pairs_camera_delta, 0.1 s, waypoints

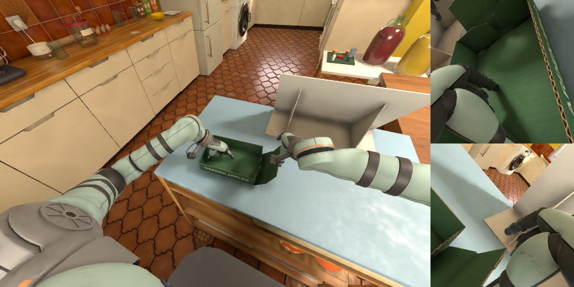R 224 25 561, 0 48 87, 14 -87 48, 61, tips 13 -11 103, 13 89 104, 5 37 63. L 20 62 651, 6 65 76, -99 11 -1, 61, tips 13 11 103, 13 -90 103, 5 -36 63. Base. Camera 544, -7 -65 -76

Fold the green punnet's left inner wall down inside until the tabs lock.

R: position x=-40 y=-18 z=+3 rotation rx=-0.6 ry=-0.5 rz=+0.3 grip=-1 thumb thumb_x=+0 thumb_y=+0 thumb_z=+0 index index_x=+0 index_y=+0 index_z=+0 middle middle_x=+0 middle_y=+0 middle_z=+0 | L: position x=+0 y=+7 z=+9 rotation rx=-0.2 ry=-0.7 rz=+0.6 grip=-1 thumb thumb_x=+0 thumb_y=-1 thumb_z=+0 index index_x=+0 index_y=+1 index_z=+1 middle middle_x=+0 middle_y=+1 middle_z=+1 | base forward=+0 left=+0 turn_left=+0.0
